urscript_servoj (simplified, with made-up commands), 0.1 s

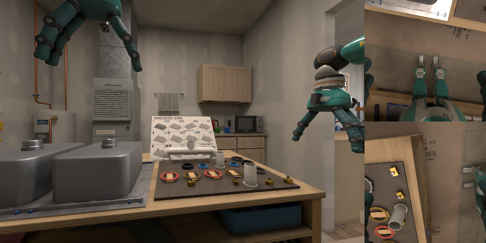R joints 89 102 -77 88 -70 86 17, 429 -512 174, 4 8 -100, -98 17 -3, 126, tips 0 -75 146, 12 74 147, -12 74 147. L joints 122 45 -66 77 -69 110 -26, 468 71 349, 0 0 -100, 0 -100 0, 126, tips 0 75 145, 12 -74 147, -12 -74 147. Torso joints 468. Base. Head -16 0. Camera 194 -24 231, 96 -27 0, -27 -96 0
right: servoj([1.5587, 1.7785, -1.3386, 1.5414, -1.2215, 1.5008, 0.2896])
right: rq_move(0)
right: set_thumb([0.000, -0.075, 0.146])
right: set_index([0.012, 0.074, 0.147])
right: set_middle([-0.012, 0.074, 0.147])
left: servoj([2.1206, 0.7938, -1.1605, 1.3441, -1.1966, 1.9233, -0.4489])
left: rq_move(0)
left: set_thumb([0.000, 0.075, 0.145])
left: set_index([0.012, -0.074, 0.147])
left: set_middle([-0.012, -0.074, 0.147])
set_torso([0.468])
set_base([0.000, 0.000, 0.0000])
set_head([-0.2731, 0.0022])

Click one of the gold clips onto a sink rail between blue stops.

right: servoj([1.6435, 1.7424, -1.4364, 1.5377, -1.2558, 1.4984, 0.1968])
left: servoj([2.1250, 0.7953, -1.1587, 1.3459, -1.1953, 1.9256, -0.4461])
